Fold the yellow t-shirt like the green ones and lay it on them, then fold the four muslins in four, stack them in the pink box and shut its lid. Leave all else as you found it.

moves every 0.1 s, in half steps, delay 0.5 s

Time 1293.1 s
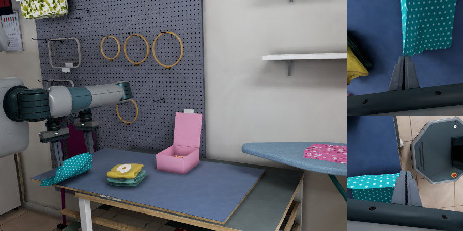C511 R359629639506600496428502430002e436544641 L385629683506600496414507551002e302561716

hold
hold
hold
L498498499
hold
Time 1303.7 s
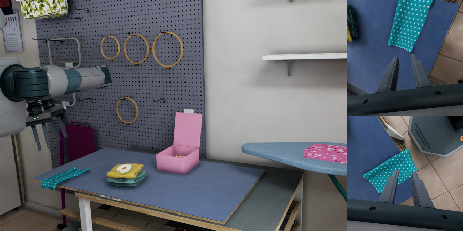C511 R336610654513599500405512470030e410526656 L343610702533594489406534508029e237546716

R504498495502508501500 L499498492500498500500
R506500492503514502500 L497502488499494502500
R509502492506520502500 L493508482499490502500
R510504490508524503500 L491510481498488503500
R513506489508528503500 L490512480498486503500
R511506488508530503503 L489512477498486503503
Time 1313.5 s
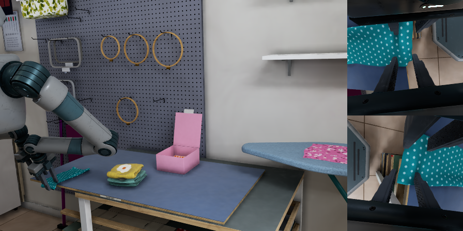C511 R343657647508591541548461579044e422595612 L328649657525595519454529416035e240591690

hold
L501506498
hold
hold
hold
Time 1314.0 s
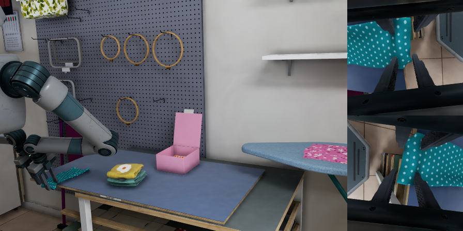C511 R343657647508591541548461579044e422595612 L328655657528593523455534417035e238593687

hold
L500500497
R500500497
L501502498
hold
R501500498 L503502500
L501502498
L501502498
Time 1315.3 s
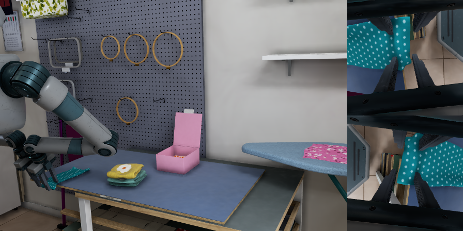C511 R343657647508591541548461579044e422595612 L328657657528593524455535418035e237594686

R502500501 L503500502
R504500505 L504500505
R505498506 L505500506
R507496508 L506500509
R507496508 L506498509
R507498508 L506498509
R505498506 L505498506
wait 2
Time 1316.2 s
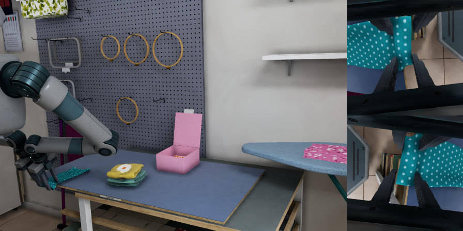C511 R344657648508591541548461579044e422594612 L328657658528593524455535418035e237594686

hold
hold
R500492497 L500490497504498498503
R500486497500502497500 L499482494505498496500
R498482496501502496500 L497482490508498496500
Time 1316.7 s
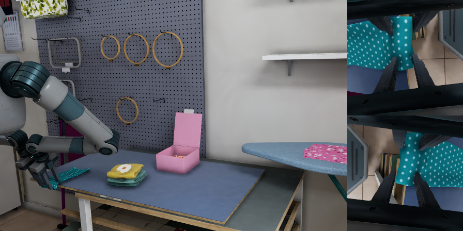C511 R345657650508591541548461579044e423594612 L329657660528593524455535418035e238593687

R498484496502502494500 L496486489509500494500
R498488493504502495500 L496494489512500494500
R497494490506502495500 L495498486513500492503
R497498490509502494500 L497500488514498491500
R497500490509500494500 L497500488514498491500
R497502490509500494500 L497502490516498492500
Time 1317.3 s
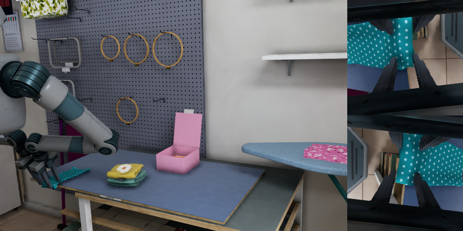C511 R345656650509591540548460578044e422593613 L329655659529592526456537418038e238594686

R499502492510500493500 L498502493517498490500
R498504493510502493500 L499506494517498490500
R499506494510502493500 L499506494517500490500
R498508496509502494500 L501508496516500492500
R500508497508500493500 L501508496516500492500
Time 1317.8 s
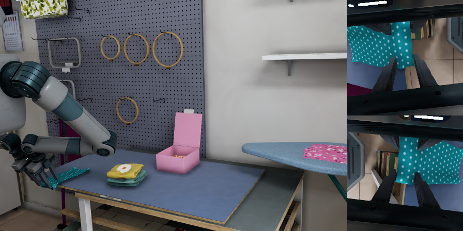C511 R344654648513589544547455576044e420595613 L328655657534587534459547422041e236597682

R500510497508500493500 L502508497515498493500
R500510497508500493500 L502508497515498493500
R501510498506502495500 L500508497512498494500
R501508498505500496500 L501506498511500496500
R501504498504500498500 L500504500
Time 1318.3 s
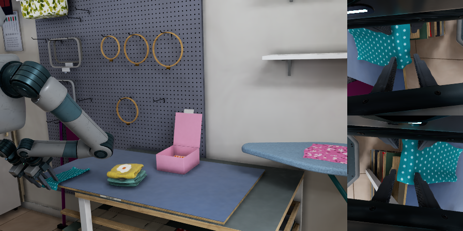C511 R344656648517585550545448572044e417597612 L328656657539581544463557427041e234600677

L501502498504500498500
hold
hold
R498500499
hold
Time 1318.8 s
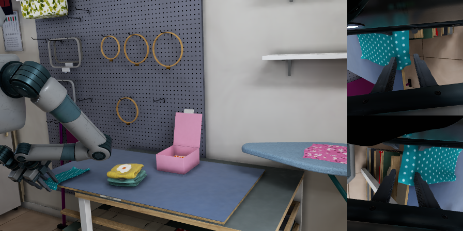C511 R344658647521582553544444570044e414599612 L328658657541575551466565432041e233602673

hold
hold
R501500498504500498500 L498500499501500498500
R501500498505500496503 L499500502504500498503
R501502498508500496500 L499502502508500496500e500500500
R501502498509502494500 L499502502509500494500
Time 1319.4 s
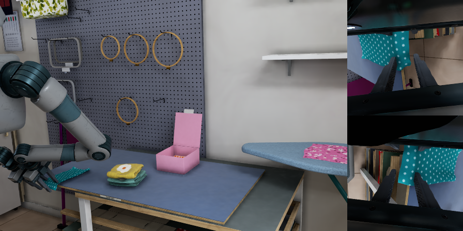C511 R344658648521582554543443570044e414599612 L328658657542574552466566433041e233603673

R503502500512502494500 L499502502509500494500
R503502500513502492505 L500502503512500494505
R503500500513500492500e486504505 L500500503512500494500
R503500500513500492500 L500500503513500492500
R503498502513500492500e487508498 L500498503513498492500
R505498504513500492500e489512487 L502498504513498492500
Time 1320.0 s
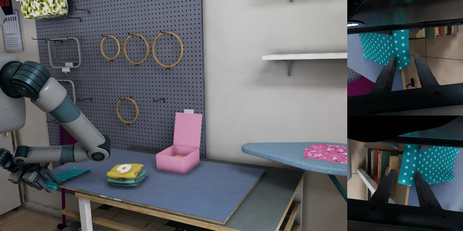C511 R344659648523579557542440568047e413600611 L328659657543572554468568435044e233603673

R508498509513500492500e493514480 L507496508510498493500
R511498513513500492500e498514479 L509496514510500493500
R513498517512502494500e500512480 L513496519509500494500
R511498516509500494500e501512481 L513496519508500496500
Re501508486
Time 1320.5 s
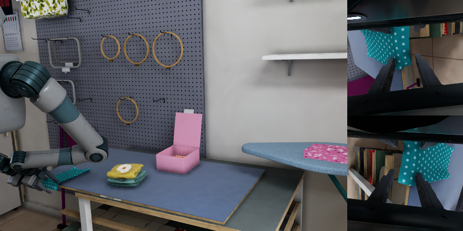C511 R344659648527573563540432562052e410601612 L328659658546566559471575440049e232604671

R505498506504500498500 L505498506504500498500
hold
R501498498
hold
hold
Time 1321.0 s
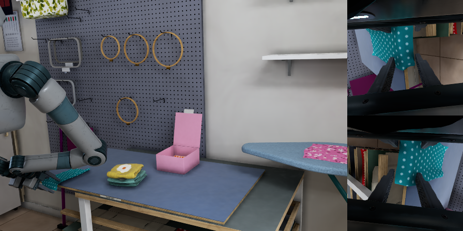C511 R346659651530567568537426556052e409604608 L330659661549560564475580445049e233604670

hold
R500496497e500504493 L500496497
R500494497500500500497e501508486 L498494496
R500492497500500500509e501510478 L498492496
R499490494e502512477 L496490495
R499488494e501512476 L496490495
R499486494500500500497e501512476 L496488495500500500497
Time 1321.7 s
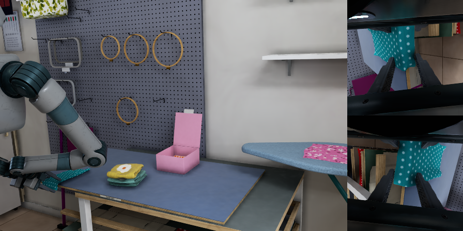C511 R347659652531565569536425555052e410605607 L330659662549558565475581446049e233604670

R498486493e499514474 L496488495
R498486493e499514474 L495486494
R498486493e499514474 L496486492
R499484494503500500496e499512474 L496484492500500500496
R498484496e499512474 L498484493
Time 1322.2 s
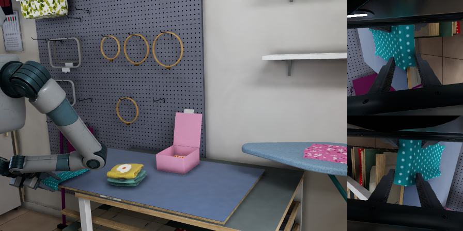C511 R346657651531565569536425555051e410607603 L330657661549558565475581446049e232604670

R500484497e498510476 L498484496
R498486499e498512476 L498484496
R500486497500500500494e498510476 L500486497500500500495
R500486500e499510477 L501486498
R503488500e499510477 L503488500
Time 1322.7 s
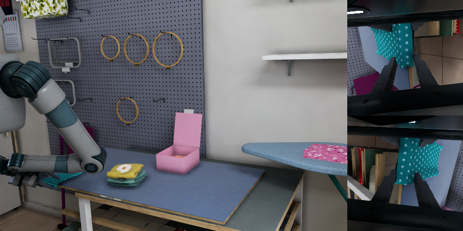C511 R346655650531566569536425555044e409609598 L329655660549558565475580446042e232604670

R503490502e499510477 L503490502
R503492502e499510477 L503492502
Re500506483
hold
hold
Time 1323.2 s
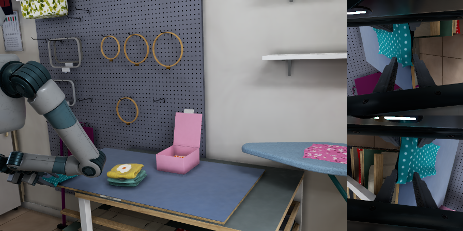C511 R346652650531565569536425555038e409611594 L329652660549559564475580446037e231603670

hold
R501498498
hold
R501496498
hold
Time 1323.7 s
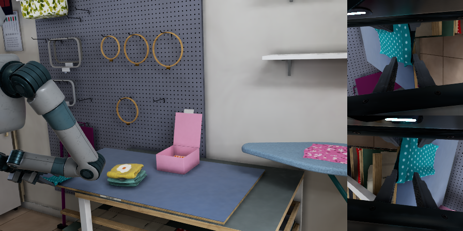C511 R346651651531565569536425555038e408613590 L329651660549559564475580446037e232603671

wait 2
R500498497499498502500e502504491 L500498497499500502500
R498500496496498502500e499506484 L499498494495500504500
R498502493492498504500e500506483 L499500492491500506500
R496502492491500506500 L497502490490500507500
R494504491491500506500 L497504490488500509500
R494506491490500507503 L497504490487502508503
R494506491488498506500 L497504490486502509500
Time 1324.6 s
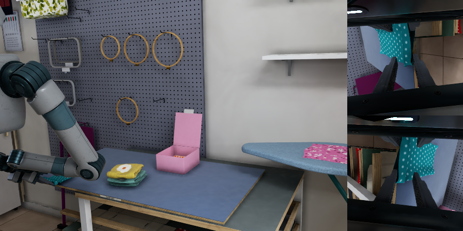C511 R346651651531565569536425555038e409613590 L329651660549559564475580446037e232603671

R496506492487498508500 L497506490486502509500
R496508495487498508500 L498508493484500511500
R496510495487498508500 L499508494484500511500
R498512496487500508500 L500510493483500510500
R498512496487500508500 L500512493483502510500
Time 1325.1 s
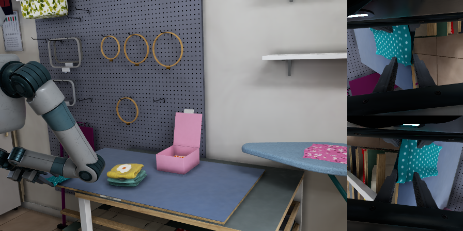C511 R345652650528570566538429559041e408614587 L329652659546565560472575440040e232603672

R498512496487500508500 L499514494483502510500
R498512496487500508500 L499512494486502509500
R498512496488498509500 L499512494487500508500
R498512496490498507500 L499510494487500508500
R498512496491500506500 L498510496490500507500e510492517
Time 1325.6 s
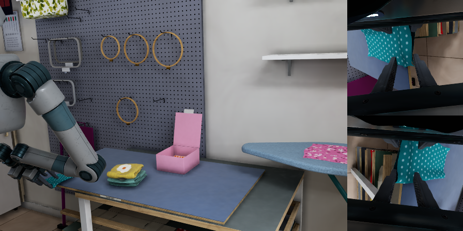C511 R345653649524577559541437566041e409614587 L328654658542574553466567433040e233602674

R498510496492500504500 L500508497490500507500
R500506497495500504500
hold
L500500497
hold
